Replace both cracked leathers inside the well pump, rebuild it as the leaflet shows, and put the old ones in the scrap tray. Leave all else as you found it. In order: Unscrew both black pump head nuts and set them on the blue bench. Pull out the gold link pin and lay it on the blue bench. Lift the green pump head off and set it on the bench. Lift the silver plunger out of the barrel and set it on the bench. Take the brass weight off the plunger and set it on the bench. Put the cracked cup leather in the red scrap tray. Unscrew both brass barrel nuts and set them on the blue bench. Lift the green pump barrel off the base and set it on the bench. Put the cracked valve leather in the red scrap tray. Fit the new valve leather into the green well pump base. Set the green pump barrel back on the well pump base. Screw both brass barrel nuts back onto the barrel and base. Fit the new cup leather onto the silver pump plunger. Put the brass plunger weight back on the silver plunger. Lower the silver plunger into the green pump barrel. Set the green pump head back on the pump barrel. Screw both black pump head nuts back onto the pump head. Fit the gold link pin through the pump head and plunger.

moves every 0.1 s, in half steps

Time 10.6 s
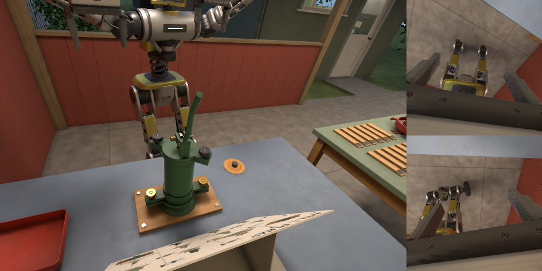C535 R432537400500600500420500440110e370501432 L509527457500600500420500440110e552485513

hold
R500506500 L500506500
R500518500e500518500 L500520500e500518500
R500532500e500534500 L500532500e500534500
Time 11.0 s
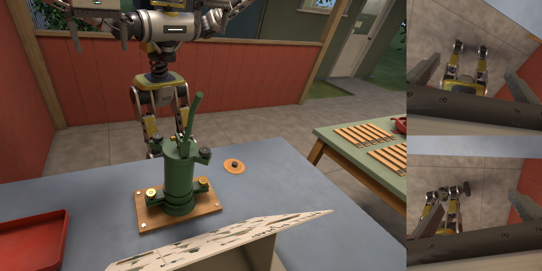C535 R432540400500600500420500440110e370502432 L509530457500600500420500440110e553487513

R500536500e501538502 L500536500e498540501
R500526500e501528502 L500526500e498528501
R500512500
hold
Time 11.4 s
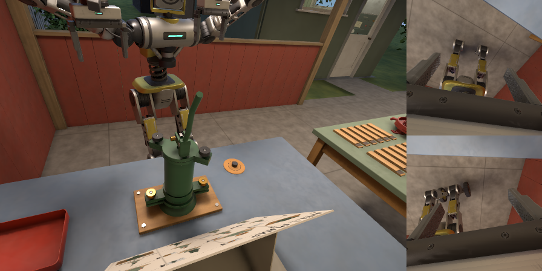C535 R432544400500600500420500440110e370508433 L509534457500600500420500440110e552493513

hold
hold
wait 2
L504502503498504501500
L510502506497510504500
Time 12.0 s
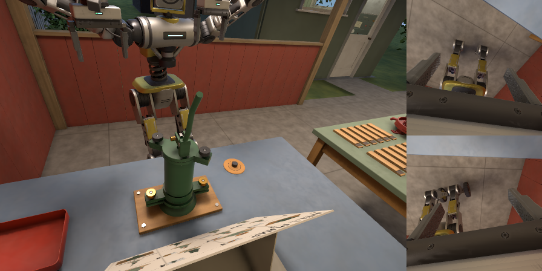C535 R432544400500600500420500440110e370508432 L509534457500600500419500441110e553493513

L520504512495520507500e532524515
L530506519490530507500e548536525
L540508525486536507500e558546535
L549510529481540507500e563554549
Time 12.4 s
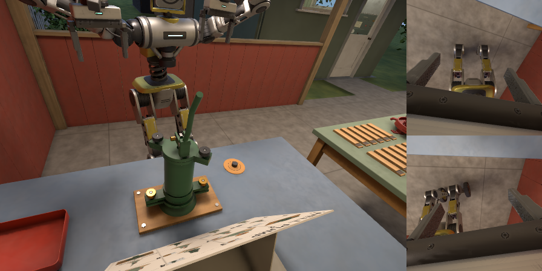C535 R432544400500600500420500440110e370508432 L515535461494600493409492459110e562500518

L554514535478542505500e561562559
L558516538476542501500e558568565
L558518540476540497500e550568571
L558520540475536490500e540564574
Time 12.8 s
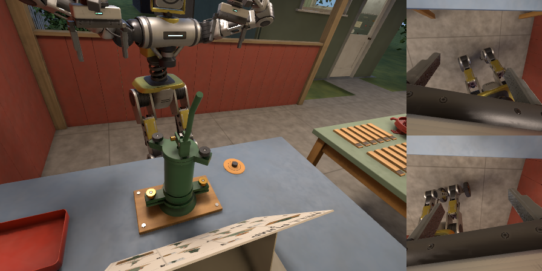C535 R432544400500600500420500440110e370508432 L527539469488597478401486491110e575514533

L553520538476530488500e527556571
L545518535479524486500e518546565
L538516530484518486500e510538555
L528512524489512488500e506526542
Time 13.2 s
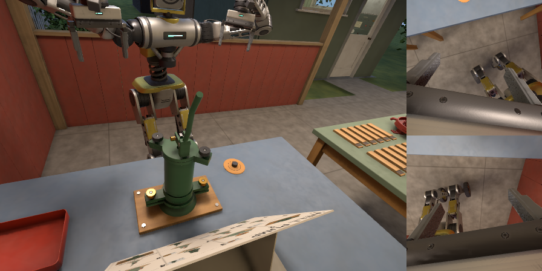C535 R432544400500600500420500440110e370508432 L537543477493593465401496511110e579525547

L517508516495508491500e503516523
hold
hold
hold
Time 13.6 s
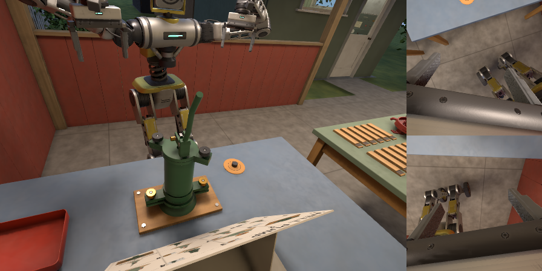C535 R432544400500600500420500440110e370508433 L539544479495593463401500515110e580527550

L500500500
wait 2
R505500502501502497500
R512502505501504493500
R519502511503506487500
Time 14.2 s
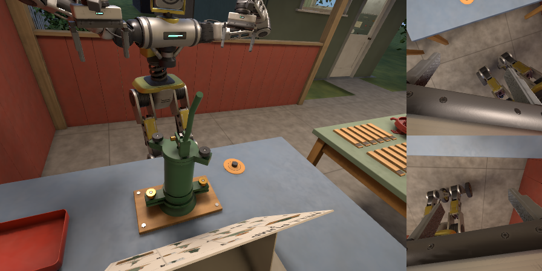C535 R433545401502600500419502441110e370508432 L539544479495593463401500514110e580527550

R525500514503508483500e489506505
R533498517504510478500e488504508
R540498522507514474500e488506508
R548496527510516470500e486510507
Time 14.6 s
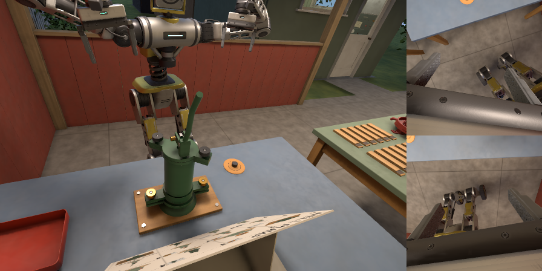C535 R440544404518598503416517448110e368510434 L539544479495593463401500514110e580527550

R554490531511518465500e484514508
R558484535515520463500e484516508
R561476541520524460500e484518508
R565466548526526455500e482520509
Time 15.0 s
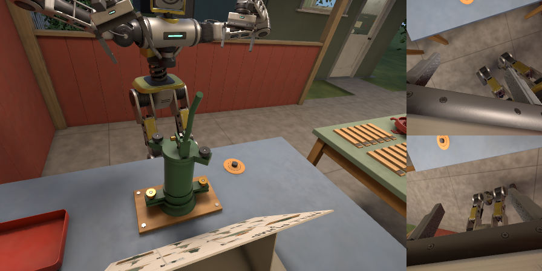C535 R452541412544589508417544464110e365512435 L539544479495593463401500514110e580527550

R567456551532526452500e481524507
R566448554538526451500e483526506
R565438557547528451500e483526506
R559428558553528450500e486532503
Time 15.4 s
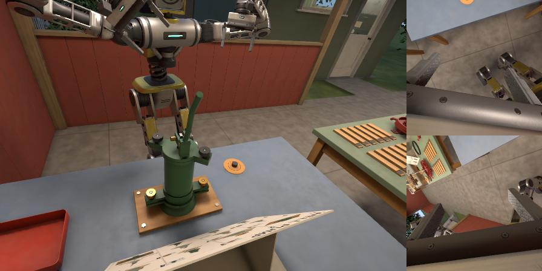C535 R467530424574565518435576497110e361517437 L539544479495593463401500514110e580527550

R551418557560526451500e484532504
R543410554569522451500e486532503
R534404550577520454500e488534499
R523404545583518456500e489542497
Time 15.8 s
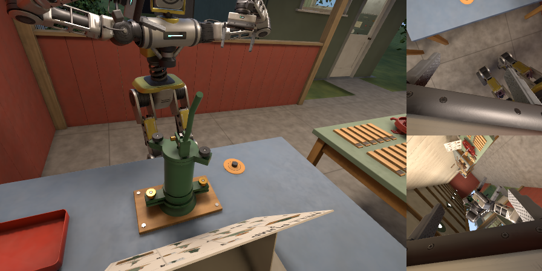C535 R476512435594524525467582547110e359523438 L539544479495593463401500514110e580527550

R513406538589514459500e495540494
R502408526599508461500e497542490
R493412508616500463500e505544484
R486424482632490469500
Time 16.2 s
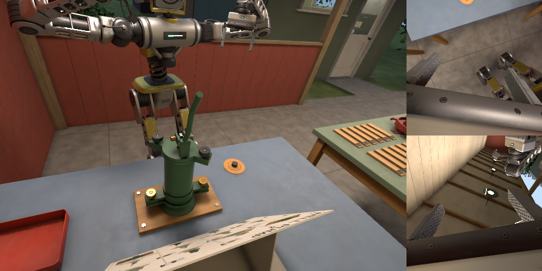C535 R477492441596479519489533594110e358531436 L539544479495593463401500514110e580527550

R488446454639476478500
R496466439639460485500
R509482435634450490500
R525492443627444494500
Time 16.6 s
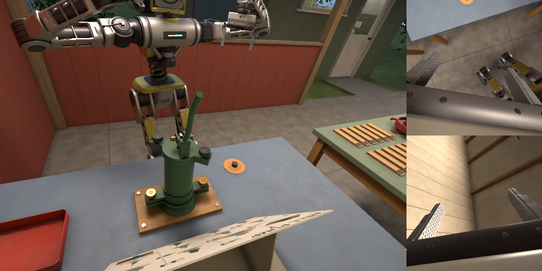C535 R476484429589455507464441572110e364543428 L539544478495593463401500514110e580526550

R542504450625444499500
R556516456624446509500
R569534456623458521500e553504459
R569554456612474535500e548496467
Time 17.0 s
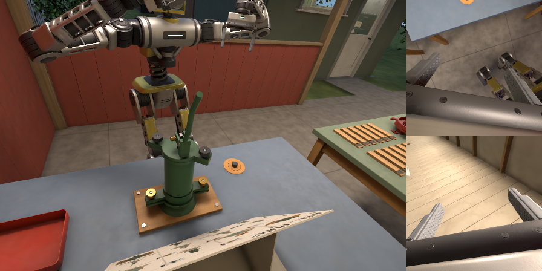C535 R488487419590457498458411481110e376547418 L539544479495593463401500514110e580527550

R559572466596488543500e537488476
R542578476580500547500e525482483
R528584488571504547500e525478487
R518586500565506548500e520478487
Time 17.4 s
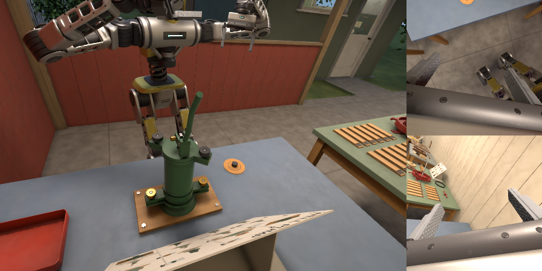C535 R498503414599495486486433427110e382544414 L539544479495593463401500514110e580527550

R506586508559508549500e520476487
R497584515552508550500e520474490 Le500500500
R487580522548510550500e516474492
R477574525541512549500e519474493
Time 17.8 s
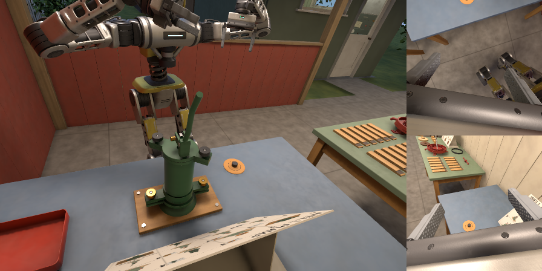C535 R498521417592536486499465406110e386539412 L539544479495593463401500514110e580527550

R469568527535512547500e517478494
R464562525533512546500e513476495
R459552525527512545500e516474496
R456544524522512543500e512476496
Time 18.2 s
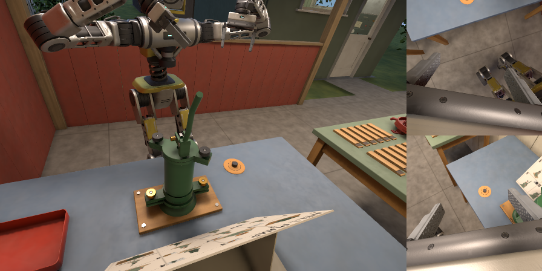C535 R490534423574567491498488401110e389534411 L539544479495593463401500514110e580527550

R455538523517512538500
R455530518514512536500
R457524517512510532500
R462518513509510527500
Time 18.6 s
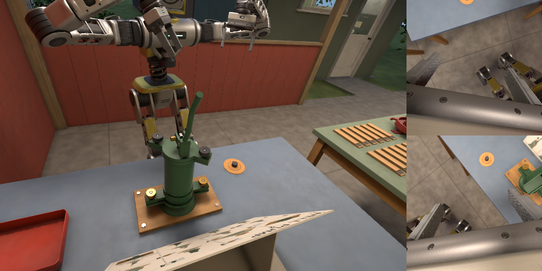C535 R480541427553585494491498400110e392530411 L539544479495593463401500514110e580527550

R467514510507508523500
R472510507506506520500e505484502
R479506506503504514500
R483504506501504511500
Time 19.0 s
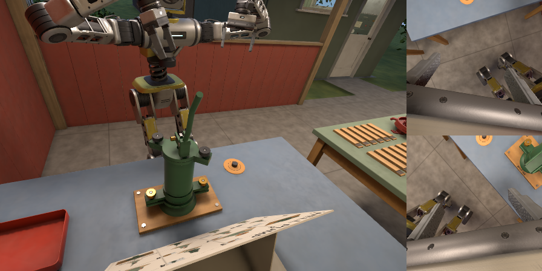C535 R474543429540592495487500401110e392527411 L539544479495593463401500514110e580527550

R490504503
hold
R499500498501500502500
R500500500
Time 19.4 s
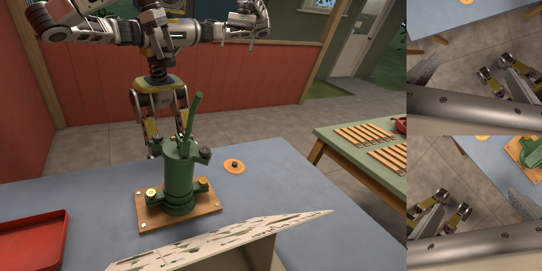C535 R473544429537593495486500401110e393527411 L539544479495593463401500514110e580527550

hold
hold
hold
B500500498
B500500490
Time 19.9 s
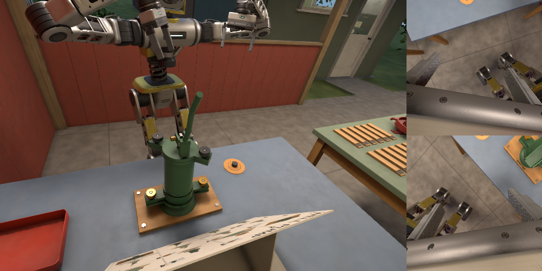C535 R473544429537593495485500401110e393527411 L539544478495593463401500515110e580527550

B500500478
R497500499 L499500498 B500500464
B500500453
B500500443
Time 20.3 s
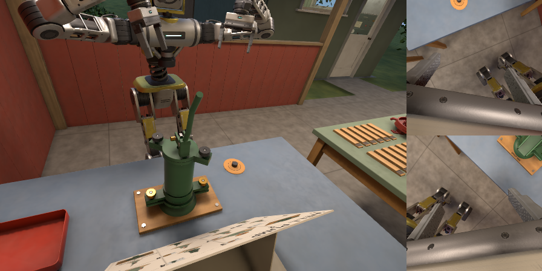C535 R464544428536593491476500403110e382527418 L534544470491593464403500524110e582527538

B500500435
L499500498 B500500429
R497500499 B500500425
B500500423
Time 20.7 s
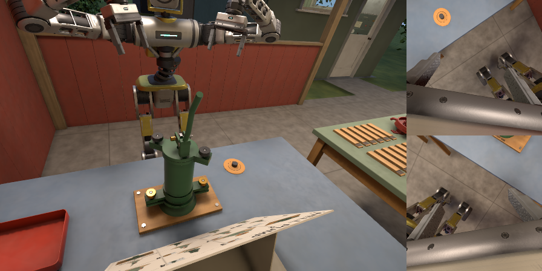C535 R444544428534593484457500410110e362527435 L522544455484593467410500543110e582526511

B500500422
B500500425
B500500429
B500500436
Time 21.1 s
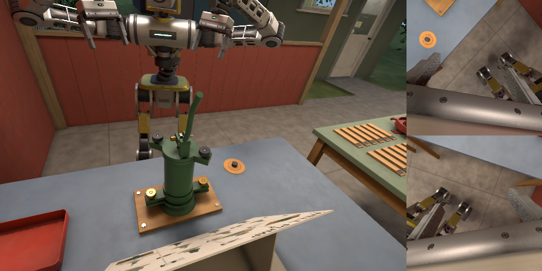C535 R422544433529593477438500422110e344527458 L505544441477593471422500562110e576526483

B500500444
L501500502 B500500454
R502500499 B500500465
B500500478
